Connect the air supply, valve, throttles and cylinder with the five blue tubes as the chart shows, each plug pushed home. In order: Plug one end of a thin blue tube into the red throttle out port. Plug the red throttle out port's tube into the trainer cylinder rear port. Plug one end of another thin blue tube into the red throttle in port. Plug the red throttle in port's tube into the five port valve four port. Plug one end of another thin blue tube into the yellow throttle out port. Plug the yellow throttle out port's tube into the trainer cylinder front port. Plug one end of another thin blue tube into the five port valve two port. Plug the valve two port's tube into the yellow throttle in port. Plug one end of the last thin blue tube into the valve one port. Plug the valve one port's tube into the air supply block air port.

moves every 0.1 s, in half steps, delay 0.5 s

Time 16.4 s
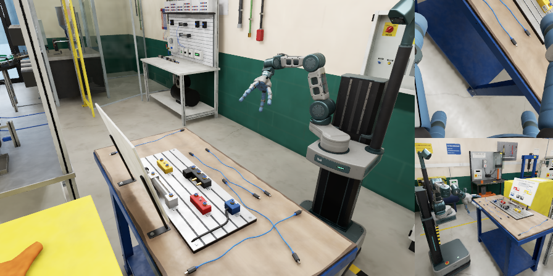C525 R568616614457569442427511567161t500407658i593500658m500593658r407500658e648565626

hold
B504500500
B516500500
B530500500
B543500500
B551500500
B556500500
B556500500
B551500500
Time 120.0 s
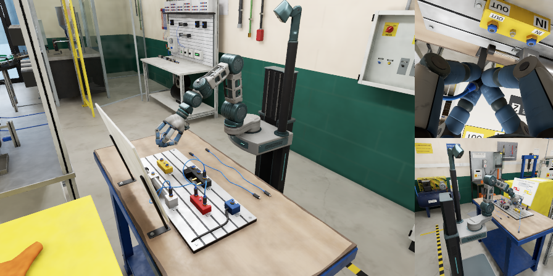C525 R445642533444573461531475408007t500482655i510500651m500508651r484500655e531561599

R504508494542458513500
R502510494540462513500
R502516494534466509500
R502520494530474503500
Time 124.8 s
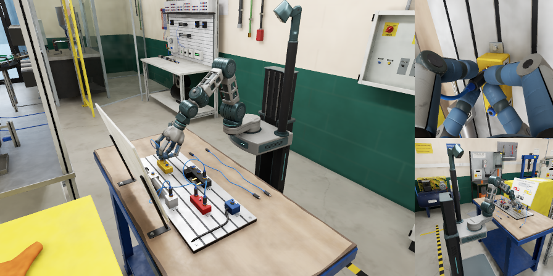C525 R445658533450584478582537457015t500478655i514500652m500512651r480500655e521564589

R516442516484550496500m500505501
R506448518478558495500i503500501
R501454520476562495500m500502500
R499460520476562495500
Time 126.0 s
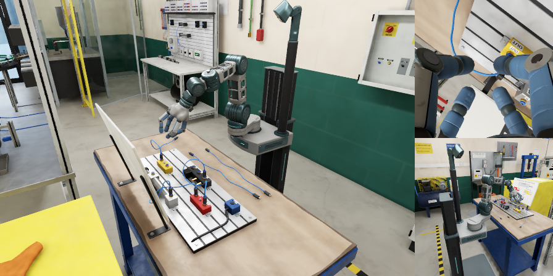C525 R451629547447585500508505400040t500471657i529500657m500529657r471500657e536561592

R493494556482564502500
R492498558484564502500
R492500562484564502500
R492502564486566502500
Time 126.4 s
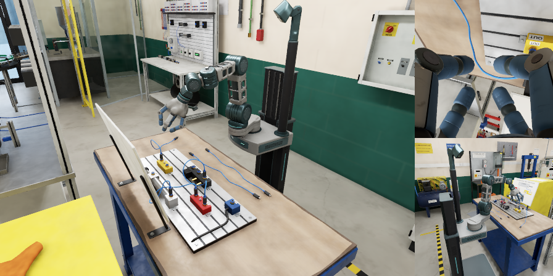C525 R449627556449585510467491406040t500471657i529500657m500529657r471500657e536561591

R492504564486566504500
R494508562488564504500
R496512562490564504500
R498520560492566504500
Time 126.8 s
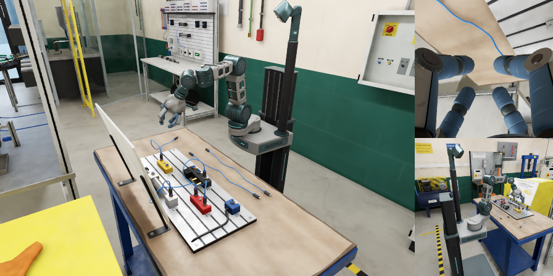C525 R448626568456587521429480433040t500471657i529500657m500529657r471500657e532562590

R498524558494566504500
R501530554496566502500
R503536552496566502500
R503544548500566500500
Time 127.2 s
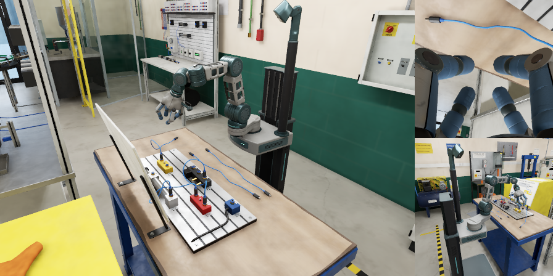C525 R447627584468589532405473483040t500471657i529500657m500529657r471500657e527563589

R503548546502566500500
R503558544506566500500
R505566542508564500500
R505572536512560498500
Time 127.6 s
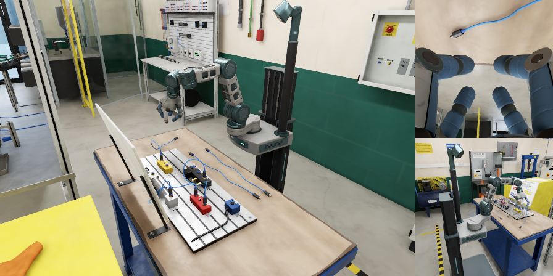C525 R447633595482590539408471526040t500471657i529500657m500529657r471500657e517566587

R505574530514554498500
R503568524512544498500e444542501
R504554518510534498500e456530509
R502530510506520500500
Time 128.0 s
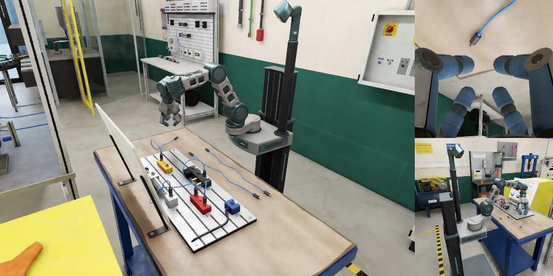C525 R448644605503589545431469566040t500471657i529500657m500529657r471500657e504573585

R500510502
R502500498
hold
hold
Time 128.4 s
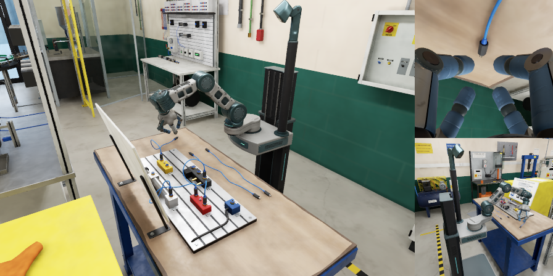C525 R450659611522585549459463583040t500471657i529500657m500529657r471500657e491582585

hold
hold
R504504508506500496500
R508508514512502492500e472518503
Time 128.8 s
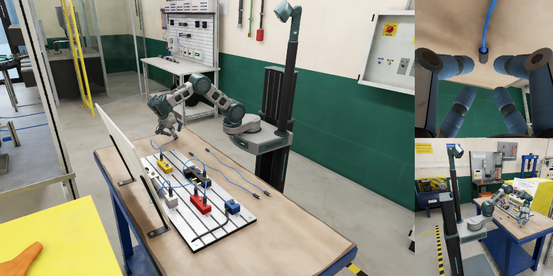C525 R450661612525584549464461585040t500471657i529500657m500529657r471500657e490583585

R508516516514502490500e470520505
R508524516512502492500e476518503
R508528510
R504526504
R502520500500500500500t500503499i495500498m500496499r505500498
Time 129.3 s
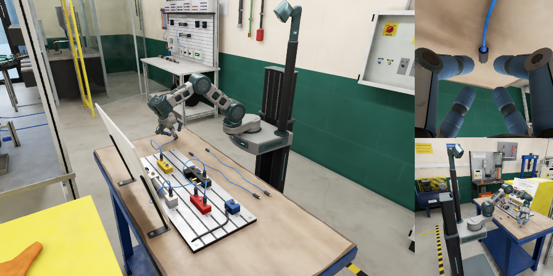C525 R451662613526582551464459584040t500471657i529500657m500529657r471500657e488584585

R500516498t500504500i495500500m500496500r504500500
R498512496t500504500
R496510498t500502501i498500501m500497501r502500501
R496512500t500501502i499500502m500497501r503500501
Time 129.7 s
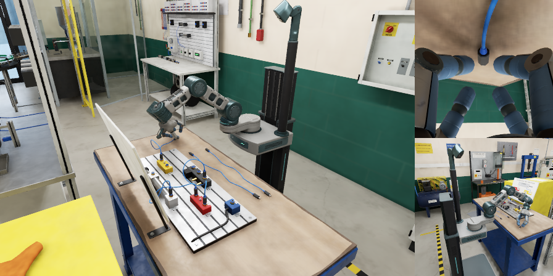C525 R452667615530577556463455581040t500471657i529500657m500529657r471500657e485587586

R498514500t500496502i504500502m500491501r510500501
R498512500t500498500i501500500m500497498r503500498
Rt500501499i495500498m500493496r507500496
R498512500t500505498i489500495m500490493r510500493
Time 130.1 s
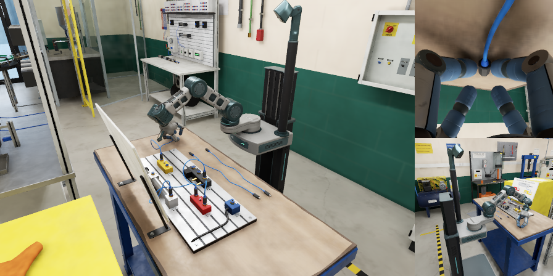C525 R452669615530577557463455581030t500477656i522500656m500526657r474500657e485588585

Rt500505498m500490494r510500494
Rm500493496
Rr502500499
Rm500499500
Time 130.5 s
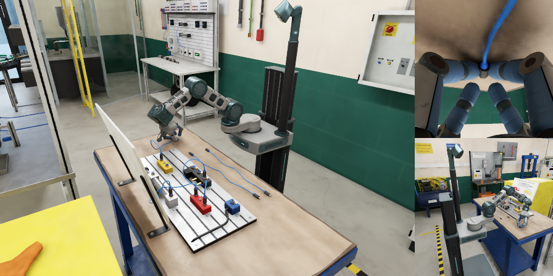C525 R452670615530577556463455581021t500480655i520500655m500520657r480500657e485588585

hold
hold
R498504500
R498496498
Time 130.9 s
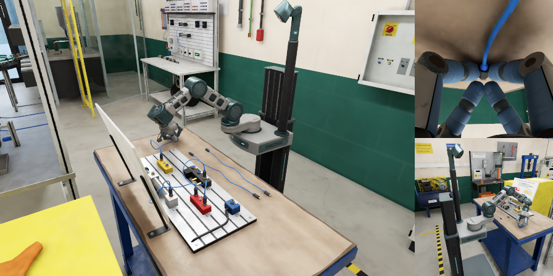C525 R452670615530577556463455581012t500481654i519500654m500512652r488500652e485588585

R496484490498492500500
R497468478494482502500
R497446456490470504500t500502499i494500497m500503501r497500501
R494430438488460506500t500500501i498500500m500507503r493500503
R492426416486448506500
R491430400486440506500t500501500
R489440390488436508500t500504499i496500499m500501501r499500501
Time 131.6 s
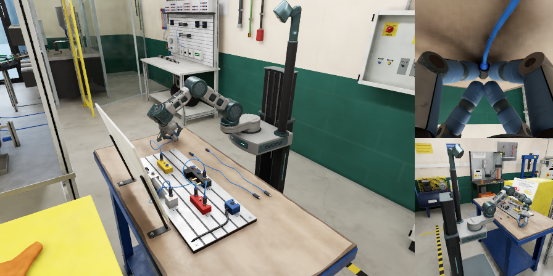C525 R451667612526578556458457580013t500480655i519500655m500512652r488500652e487585584

R487450388492436508500t500505498i495500498m500498500r502500500
R487460382494434508500t500506498i493500497m500496499r504500499
R485468376496434508500t500506497i491500496m500494497r506500497
R485472374498434508500t500504498i493500497m500497499r503500499
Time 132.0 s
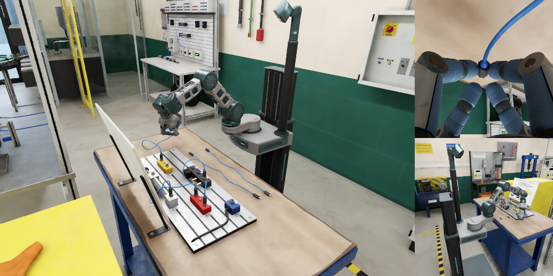C525 R449652595502585553433462564021t500478656i520500656m500518654r482500654e502575581

R485476372498434510500t500505497i492500496m500497498r503500498
R485480368500434512500t500506497i490500495m500497499r503500499
R485482368502434512500t500507497i489499495m500496498r504500498
R485488370504434514500t500508497i489499495m500496498r504500498
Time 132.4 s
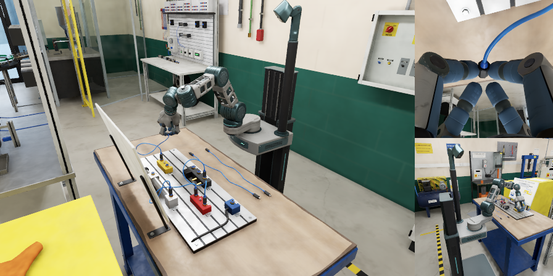C525 R446643569474586543413460527017t500480656i519500656m500515654r485500654e513572576

R485492374504436514500
R487496376506436516500i489499495
R489502380510436516500
R491508394512440516500
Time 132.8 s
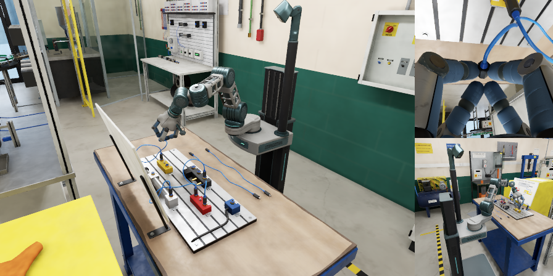C525 R442638537448583522415452478013t500480656i519500656m500512652r488500652e520572570

R490512412512444514500
R492516436512454512500
R493518456510466508500
R497512478506482504500
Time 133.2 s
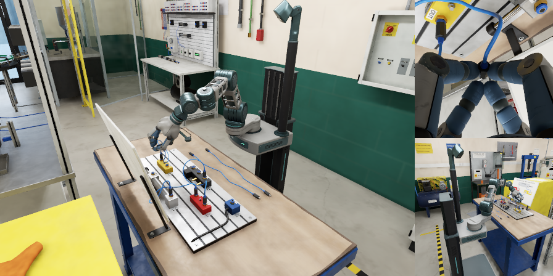C525 R439637513435576502436447444012t500480656i519500656m500511652r489500652e522575564

R496504494t500506497i491499496m500500499r499500500
Rt500503499i496499498m500505502r495500502
Rt500502499i498499499m500506503r494500503
Ri497499499
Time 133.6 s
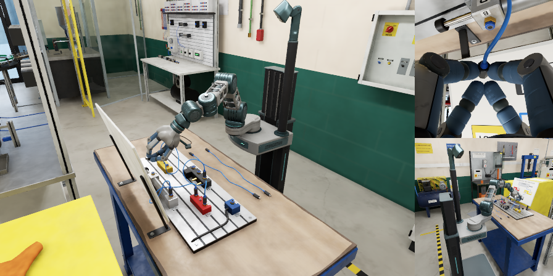C525 R438640497431571485466450421012t500480656i519500656m500511652r489500652e521578562

Rt500502499i497499499
R500500502i496499499
Ri496499498
Rt500503499i495499498m500499500r501500500
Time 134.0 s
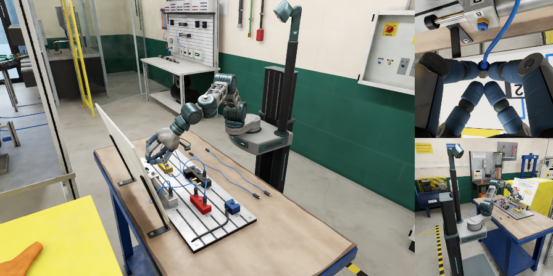C525 R438640496431571484466450420016t500480656i520500656m500515653r485500653e521578562

hold
hold
R498522500
R498542500
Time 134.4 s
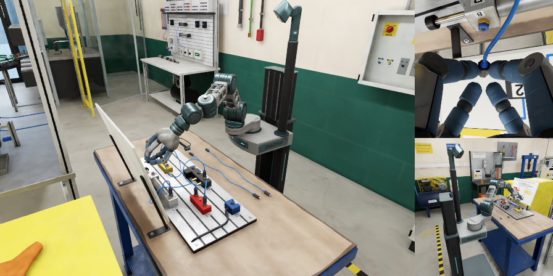C525 R438640497431571484466450420019t500479656i520500656m500517655r483500655e521578562

R498550500
R500542502502500502500
R500524502
R500508498
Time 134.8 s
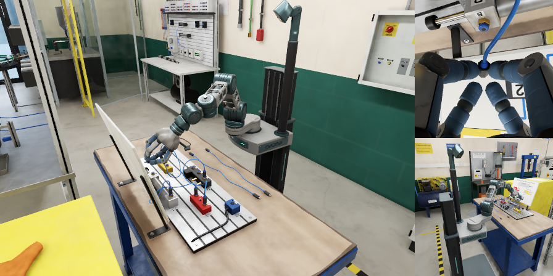C525 R438642497431571485466450420018t500480656i520500656m500516655r484500655e520578562

hold
hold
hold
hold
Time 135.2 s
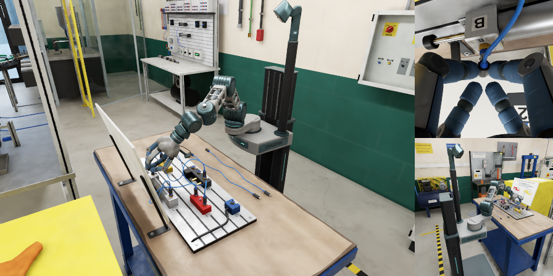C525 R437650497431570485467450420018t500480656i520500656m500516655r484500655e519580560

R504502502498500500500t500502500i497499499m500502501r498500501
R508504502t500501500i498499499m500503501r497500501
R506508500498500504500i498499499
R504510500498500506500i498499499
R502512500498500510500i498499499
R504514502500500512500
R504518502500500510500i498499499
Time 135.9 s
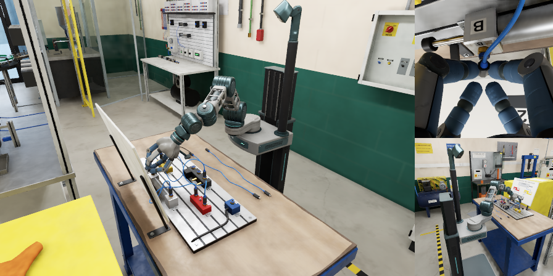C525 R438651497431570485466450420019t500479657i520500657m500517655r483500655e520580560

R502516500498500508500i499499499
R502514500500500506500i499499500m500501500r499500500
Ri499499500
Ri498499500
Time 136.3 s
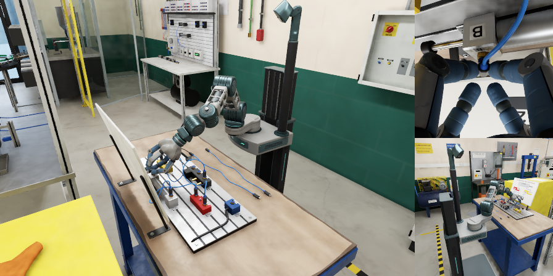C525 R438652497427566483470446421020t500480657i520500656m500519656r481500656e521580559

Rt500499501
R500508498498500496500t500501500i492499497m500496499r504500499
R500490500492502492500t500512494i474499486m500479489r521500489
R498470502482504486500t500525484i458500469m500463473r537500473
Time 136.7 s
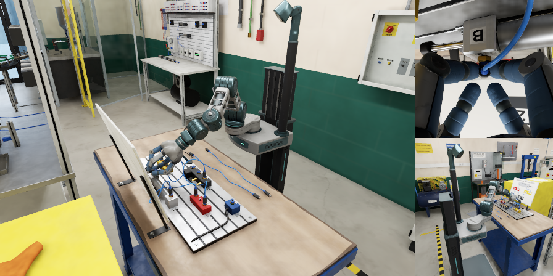C525 R439653497423561483473444422019t500481656i521500656m500519656r481500656e522580558

R498458506471512479500t500532476i451500456m500459463r541500463
R496460510465518473500t500528480i456500462m500469473r531500473
R498466508461522467500t500530479i453500457m500466469r534500469
R498468508457526465500t500528481
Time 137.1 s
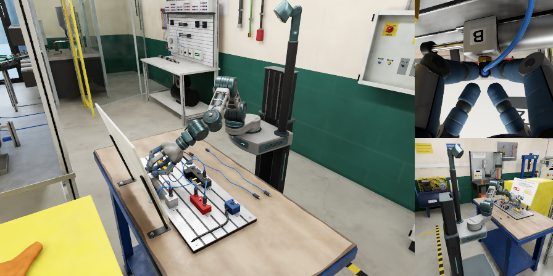C525 R439653497424562483472443423018t500481656i521500657m500518655r482500655e522580559

R498470510457530463500
R498476512461530463500i452500456
R498480512463530461500
R500484514463532459500
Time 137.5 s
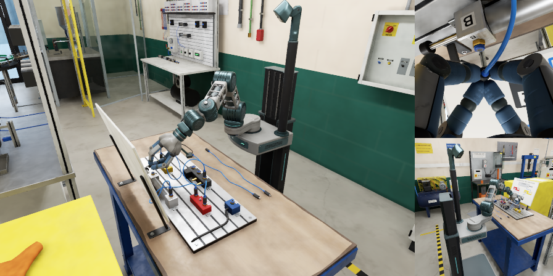C525 R439646498432569475455434440005t500484653i519500656m500508650r492500650e519574569

R500486516465534459500
R500490516469534457500
R500492516471534455500
R498496516473536455500
